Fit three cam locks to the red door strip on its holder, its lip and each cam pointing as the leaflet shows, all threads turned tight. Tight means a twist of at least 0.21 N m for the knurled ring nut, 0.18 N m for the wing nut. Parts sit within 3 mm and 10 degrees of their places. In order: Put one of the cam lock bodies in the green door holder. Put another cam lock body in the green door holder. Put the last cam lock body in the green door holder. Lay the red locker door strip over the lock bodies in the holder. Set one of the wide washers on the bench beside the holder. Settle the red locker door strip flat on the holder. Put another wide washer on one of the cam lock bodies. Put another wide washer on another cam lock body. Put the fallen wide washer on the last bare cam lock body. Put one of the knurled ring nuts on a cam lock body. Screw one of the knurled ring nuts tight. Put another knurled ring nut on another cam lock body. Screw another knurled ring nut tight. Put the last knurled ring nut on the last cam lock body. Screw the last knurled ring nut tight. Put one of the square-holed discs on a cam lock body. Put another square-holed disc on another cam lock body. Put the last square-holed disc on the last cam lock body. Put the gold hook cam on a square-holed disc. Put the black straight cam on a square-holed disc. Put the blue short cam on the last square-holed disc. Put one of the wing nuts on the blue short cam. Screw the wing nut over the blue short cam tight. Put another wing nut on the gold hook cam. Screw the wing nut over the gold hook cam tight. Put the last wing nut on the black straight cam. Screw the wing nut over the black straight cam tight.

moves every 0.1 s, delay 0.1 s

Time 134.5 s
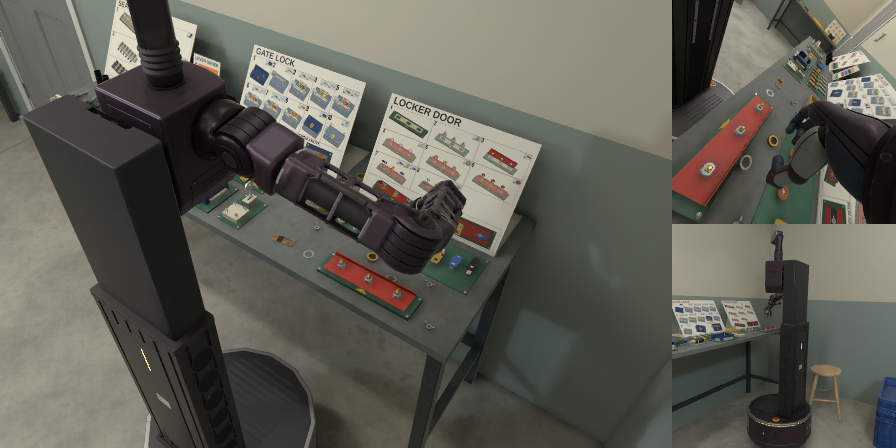C543 R533717467499600500420500560022t513516590i514563591m505537563r492534555l483533550e526648401

hold
hold
hold
hold
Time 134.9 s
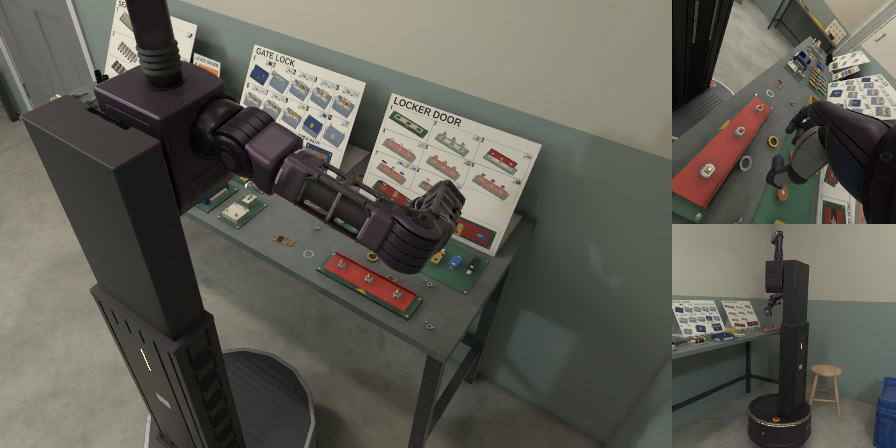C543 R533717467500600500420500560022t513516590i514563591m505537563r492534555l483533550e526648401

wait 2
R499504501
R499511501
R499522500
R499531500
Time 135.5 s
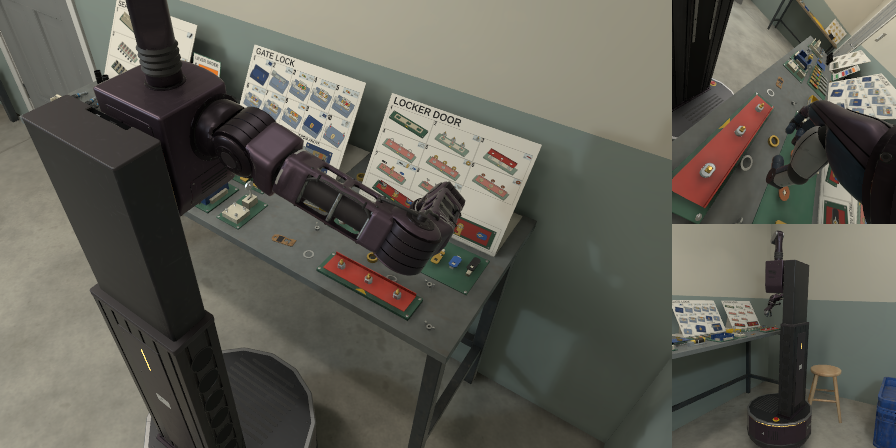C543 R533720467499600500420500560022t513516590i514563591m505537563r492534555l483533550e526651402

R499539500
R499542500
R499538500
R499530500500500499500
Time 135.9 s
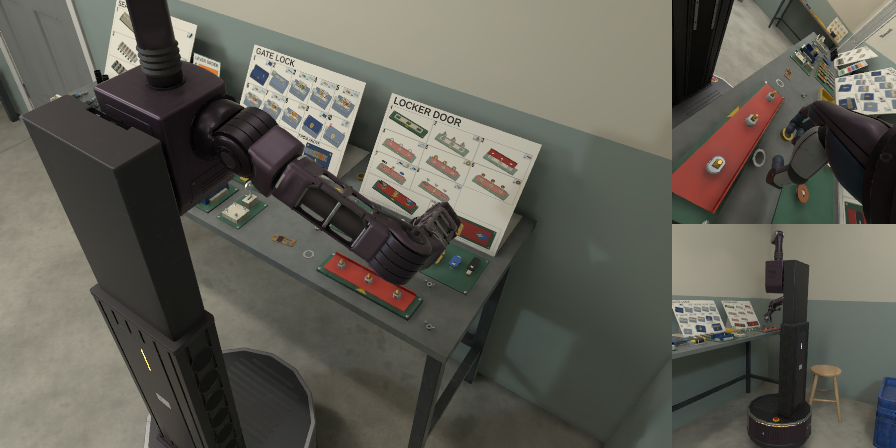C543 R533736467499600500420499560022t513516590i514563591m505537563r492534555l483533550e523663406

R499520500
R499512500
hold
R500501501
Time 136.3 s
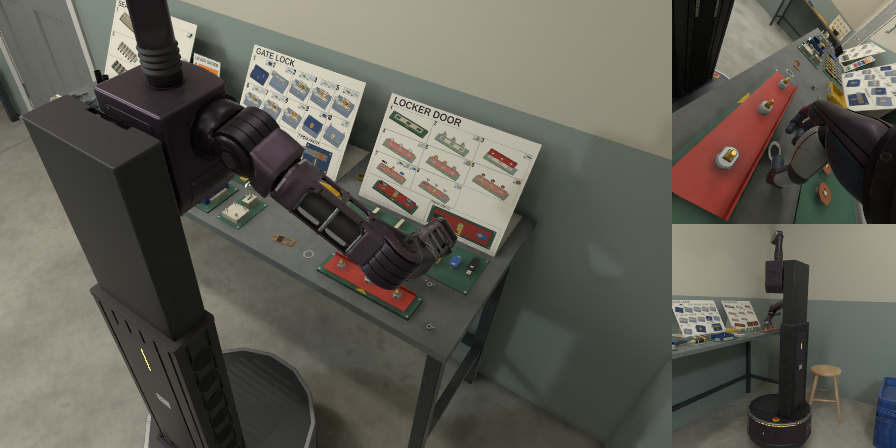C543 R533743466500600500420500560022t513516590i514563591m505537563r492534555l483533550e521666408

hold
R499500501
hold
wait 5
R500500501496500503500
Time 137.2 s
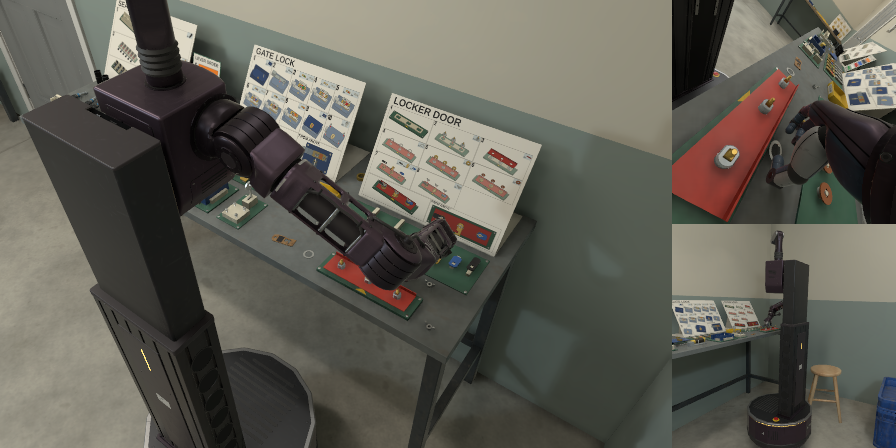C543 R533744467500600500420500560022t513516590i514563591m505537563r492534555l483533550e521667408

R500502501491500507500
R501504503484500512500e509507535
R501506504479500516500e512506550
R501507504481499514500e511503550
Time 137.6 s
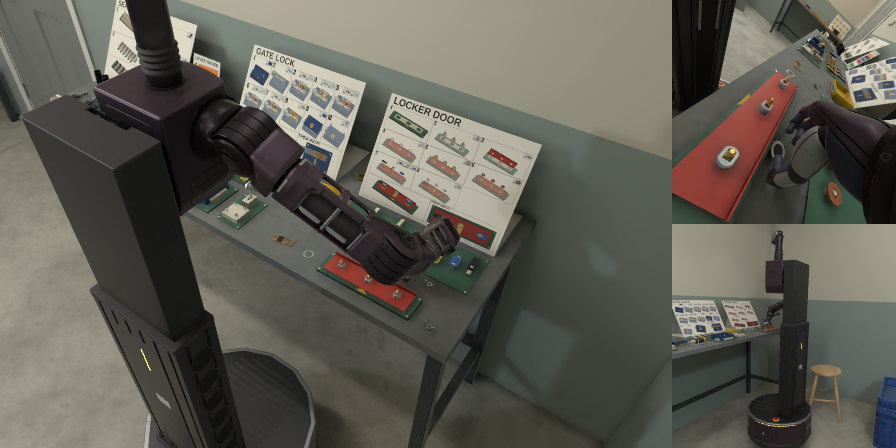C543 R533745466488598485420499560022t513516590i514563591m505537563r492534555l483533550e524669420

R501508503487499509500e506500539
R500507500e504498523
R500505500e502498511
hold
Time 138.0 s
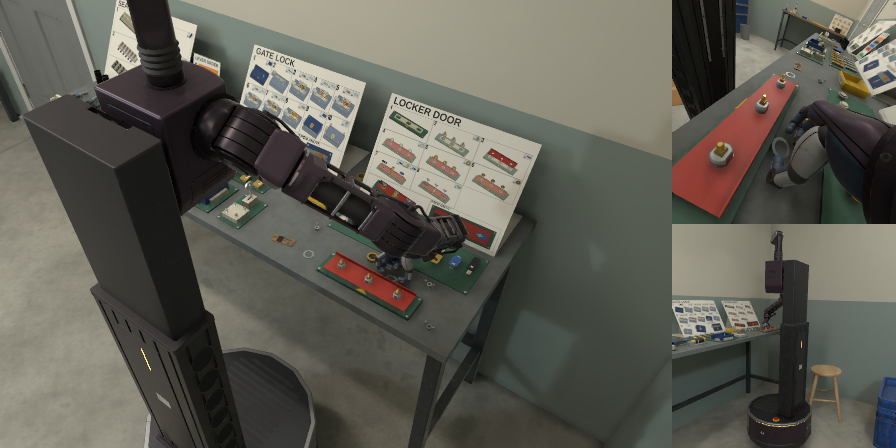C543 R533748467477593471420499559022t513516590i514563591m505537563r492534555l483533550e526669432

hold
R499499500
hold
hold
hold
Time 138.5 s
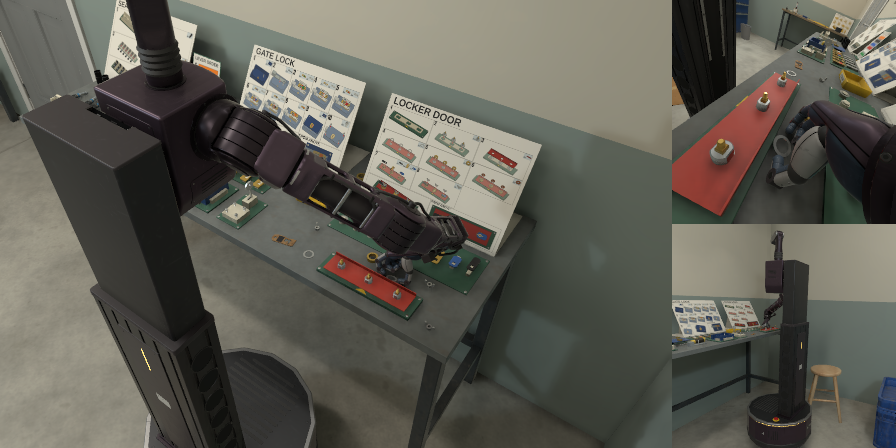C543 R533748467477593471420499559022t513516590i514563591m505537563r492534555l483533550e526669432

Rt501504500i501495500
hold
Rt501504500
Rt500503500i500495500
hold
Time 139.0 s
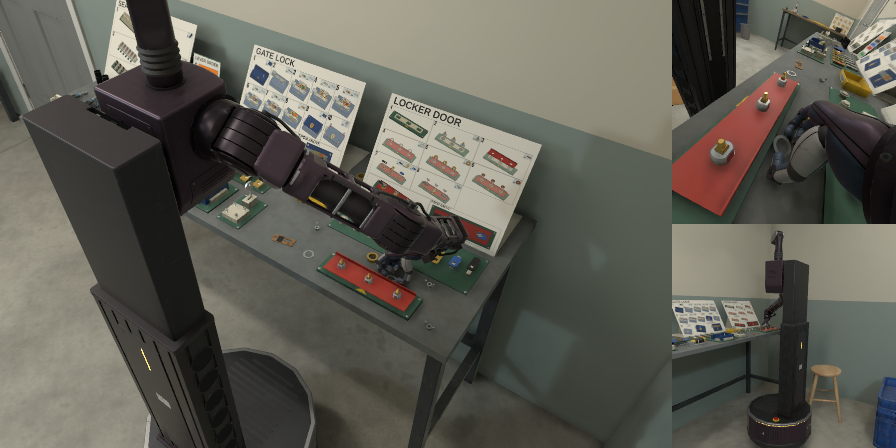C543 R533748467477593471420499559014t514520590i515557591m505537563r492534555l483533550e526669432

Rt500502500i500495500
Rt500499500i500499500
Rt500502499i500497498m500500498r500500498l500500499
Ri501497498m500500497l500500498
